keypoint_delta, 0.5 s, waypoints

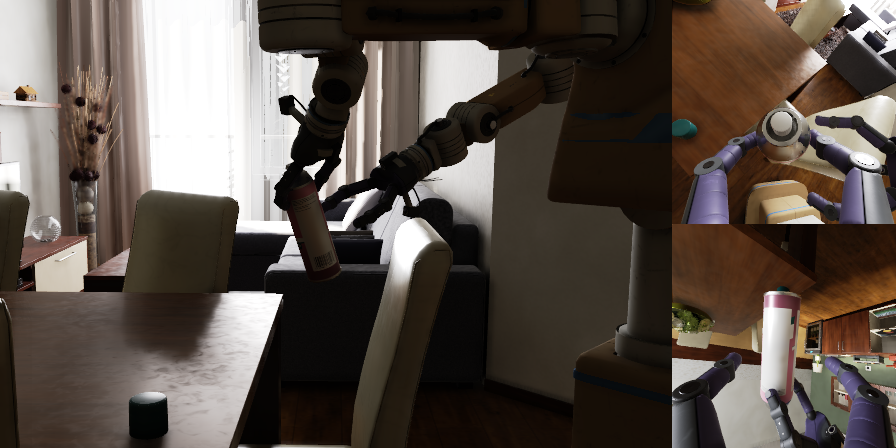R 11 144 1151, -76 49 -43, 53 8 -85, 97, tips 0 -57 146, 0 56 147. L -53 108 1113, -25 72 65, 67 -35 65, 50, tips 0 33 145, 0 -33 146. Camera 1224, 0 14 99, 100 -1 0

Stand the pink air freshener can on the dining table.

R552470530497500503503501496t500499500i500502500 L426539497441526459468492463t500465486i500549476
